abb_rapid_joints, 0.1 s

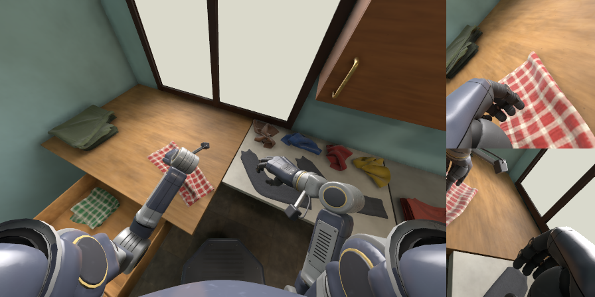R joints 12 -10 7 138 44 -86 -39, 361 -149 923, 28 19 -94, 77 54 34, 31, tips 15 24 124, 21 70 125, 4 70 125, -13 70 121, -28 72 109. L joints 35 19 -63 105 -23 -98 65, 469 198 820, 6 6 -100, -73 -68 -9, 70, tips 14 -4 124, 21 -89 126, 4 -89 125, -12 -87 122, -29 -90 109. Torso joints 553. Base. Head 0 52. Camera 107 0 1407, 62 0 -79, 0 -100 0
T_ROB_R: MoveAbsJ [12.2,-10.3,7.0,137.8,43.5,-86.2,-39.5], vmax, fine, tool0;
T_ROB_R: g_MoveTo 31.4;
T_ROB_R: Set_thumb [14.9,23.7,124.4];
T_ROB_R: Set_index [21.2,70.2,125.4];
T_ROB_R: Set_middle [3.7,70.0,125.4];
T_ROB_R: Set_ring [-12.6,70.5,121.4];
T_ROB_R: Set_little [-27.7,72.4,108.8];
T_ROB_L: MoveAbsJ [35.2,18.6,-63.5,104.6,-23.4,-98.1,65.3], vmax, fine, tool0;
T_ROB_L: g_MoveTo 69.9;
T_ROB_L: Set_thumb [14.4,-4.1,124.1];
T_ROB_L: Set_index [21.4,-89.1,125.9];
T_ROB_L: Set_middle [4.2,-88.8,125.3];
T_ROB_L: Set_ring [-12.1,-86.9,122.2];
T_ROB_L: Set_little [-29.0,-89.8,109.1];
Set_torso [552.9];
Set_base [0.0,0.0,0.0];
Set_head [0.1,51.9];

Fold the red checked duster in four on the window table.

T_ROB_R: g_MoveTo 32.1;
T_ROB_R: Set_thumb [15.0,22.9,124.5];
T_ROB_R: Set_index [21.3,70.4,125.5];
T_ROB_R: Set_middle [3.7,70.2,125.5];
T_ROB_R: Set_ring [-12.6,70.1,121.5];
T_ROB_L: MoveAbsJ [35.8,18.5,-62.8,104.0,-22.1,-97.1,64.9], vmax, fine, tool0;
T_ROB_L: g_MoveTo 70.6;
T_ROB_L: Set_thumb [14.4,-4.2,123.9];
T_ROB_L: Set_index [21.3,-89.6,125.8];
T_ROB_L: Set_middle [3.5,-88.9,125.5];
T_ROB_L: Set_ring [-12.5,-90.0,121.9];
T_ROB_L: Set_little [-27.2,-91.8,108.8];
